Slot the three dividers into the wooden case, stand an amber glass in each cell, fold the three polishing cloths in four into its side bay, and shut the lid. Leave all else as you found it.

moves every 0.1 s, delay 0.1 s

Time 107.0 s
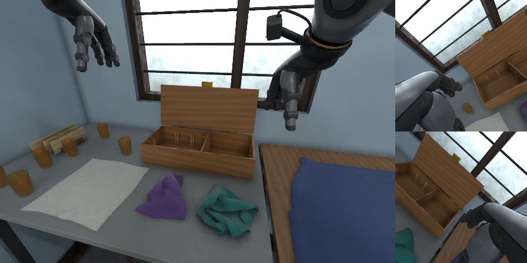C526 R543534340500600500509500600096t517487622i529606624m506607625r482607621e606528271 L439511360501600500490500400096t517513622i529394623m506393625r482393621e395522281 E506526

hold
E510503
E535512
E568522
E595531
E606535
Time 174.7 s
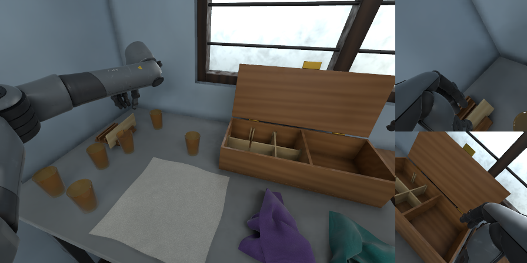C534 R610555319500600500513500599096t517487622i529606623m506607625r482607621e622534212 L428580409496600501590504457021t517472623i525435625m506435625r486434621e414540315 E517534

L486523507
L493522504500499500500
L496520501500499500500
L499518500
L500515500
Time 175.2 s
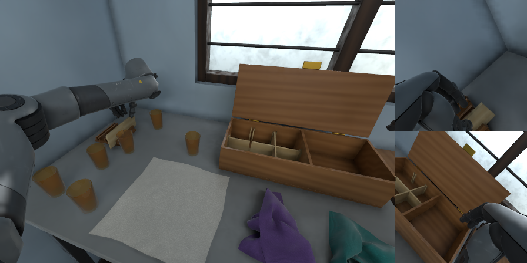C534 R610555319500600500513500599096t517487622i529606623m506607625r482607621e622534212 L424592412495600501592505461021t517472623i525435625m506435625r486434621e414545316 E517534

L501511500
L500508499
L500506499
hold
hold
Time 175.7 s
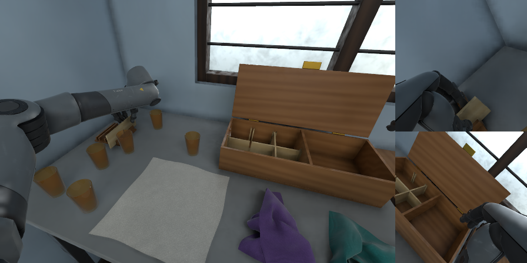C534 R610555319500600500513500599096t517487622i529606623m506607625r482607621e622534212 L424596412495600502592505461021t517472623i525435625m506435625r486434621e414546316 E517534

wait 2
Lt500498500i500503500m500503500r500502500
Lt500496500i500505500m500505500r500504500
Lt500496500m500505500r500504500
L500500500t500496500i500505500m500505500r500504500
Lt500496500i500505500m500505500r500504500
Li500505500m500505500r500504500
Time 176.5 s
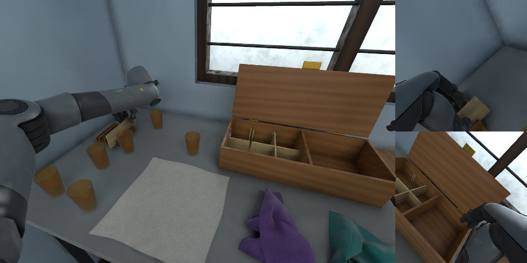C534 R610555319500600500513500599096t517487622i529606623m506607625r482607621e622534212 L424596412495600502592505461010t517467623i525441625m506441625r486439621e414546316 E517534

Lt500496500i499506500m500505500r500504500
Lt500496500i499506500m500505500r500504500
Lt499500500i500502500m500501500r500505500
Lt501491497i500506497m500502499r501507500
Lt502481492i499511494m500504497
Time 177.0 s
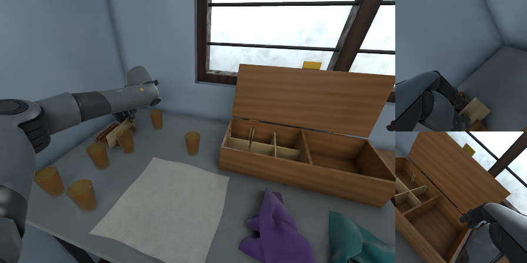C534 R610555319500600500513500599096t517487622i529606623m506607625r482607621e622534212 L424596412495600502592505461003t517465624i524445626m506446625r487446621e414546316 E517534

Lt503474488i499515492m500506496
Lt503476489i499515493r500504498
Lt503477490i499516493m500507497r500505498
hold
Li499517493
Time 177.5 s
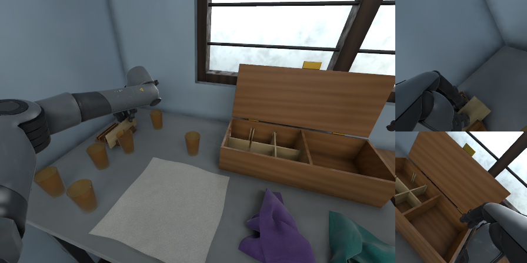C534 R610555319500600500513500599096t517487622i529606623m506607625r482607621e622534212 L424596412495600502592505461000t517462622i524445625m506447624r487449621e414546316 E517534

hold
L500499500
L500496500
L500493500
L500491500
L500489500
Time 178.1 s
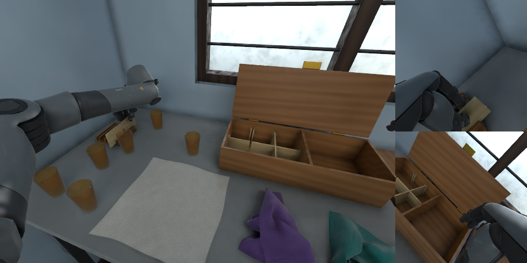C534 R610555319500600500513500599096t517487622i529606623m506607625r482607621e622534212 L424594412495600502592505461000t517462622i524446625m506447624r487450621e414546316 E517534

L500487500
L500486500
L500483500e502491499
L500479500
L500476500
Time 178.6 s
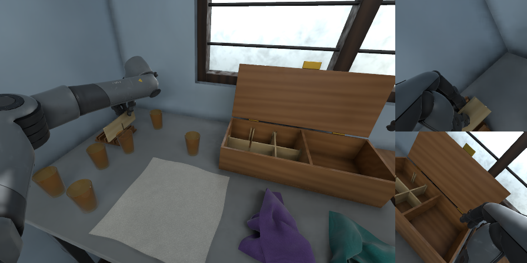C534 R610555319500600500513500599096t517487622i529606623m506607625r482607621e622534212 L424586412495600502592505461000t517462622i524446625m506447624r487450621e415542316 E517534

L500476500
L500477500
L500479500
L500482500
L500486500
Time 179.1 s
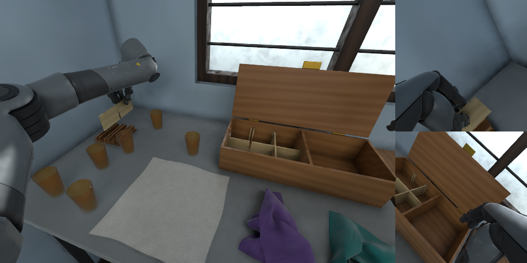C534 R610555319500600500513500599096t517487622i529606623m506607625r482607621e622534212 L424573412495600502592505461000t517462622i524446625m506447624r487450621e417539316 E517534

L500493500
hold
hold
L508498494500504500500
L516496489499509499500
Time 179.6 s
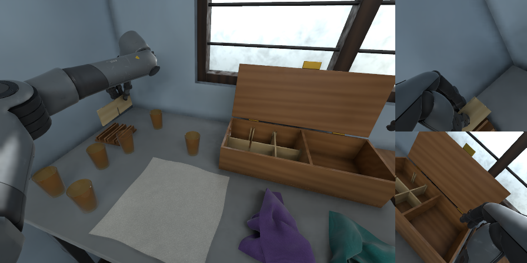C534 R610555319500600500513500599096t517487622i529606623m506607625r482607621e622534212 L425571412495600502591505460000t517462622i524446625m506447624r487450621e416538315 E517534

L520493485499513499500
L523493484499516499500e484492488
L525493483499517498500e485491488
L526493483498517498500m500506497r500505497
L526493483498518498500
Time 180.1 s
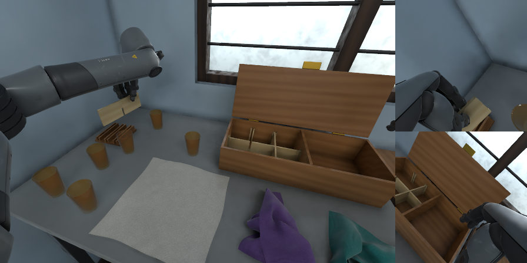C534 R610555319500600500513500599096t517487622i529606623m506607625r482607621e622534212 L437567403497600502577503436000t517462622i524446625m506447624r487450621e408535309 E517534

L526493483499518498500
L525493483499517499500
L524494485498517499500
L523496487499517499500
L522497488499518499500r500503498
